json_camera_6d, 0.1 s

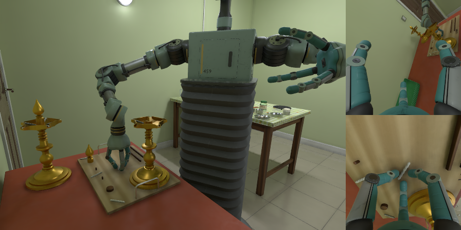R -228 221 855, -1 97 25, 100 2 -4, 24, tips 0 -20 146, 18 10 146, -17 10 146. L 269 -117 483, -98 5 19, 19 20 96, 142, tips 0 82 147, 71 -41 147, -71 -41 147. Base. Camera 459, 1 -97 -25
{"right": {"position": [-0.228, 0.221, 0.855], "rotation": [0.045, -0.252, 0.967, 0.999, 0.020, -0.041], "gripper": 0.024, "thumb": [0.000, -0.020, 0.146], "index": [0.018, 0.010, 0.146], "middle": [-0.017, 0.010, 0.146]}, "left": {"position": [0.269, -0.117, 0.483], "rotation": [-0.009, -0.979, 0.202, 0.195, 0.196, 0.961], "gripper": 0.142, "thumb": [0.000, 0.082, 0.147], "index": [0.071, -0.041, 0.147], "middle": [-0.071, -0.041, 0.147]}, "base": [0.000, 0.000, 0.000]}

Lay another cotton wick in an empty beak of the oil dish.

{"right": {"position": [-0.228, 0.224, 0.856], "rotation": [0.043, -0.251, 0.967, 0.999, 0.019, -0.039], "gripper": 0.016, "thumb": [0.000, -0.015, 0.146], "index": [0.014, 0.008, 0.147], "middle": [-0.014, 0.008, 0.147]}, "left": {"position": [0.268, -0.117, 0.483], "rotation": [-0.010, -0.979, 0.203, 0.195, 0.198, 0.961], "gripper": 0.142, "thumb": [0.000, 0.082, 0.147], "index": [0.071, -0.041, 0.147], "middle": [-0.071, -0.041, 0.147]}, "base": [0.000, 0.000, 0.000]}
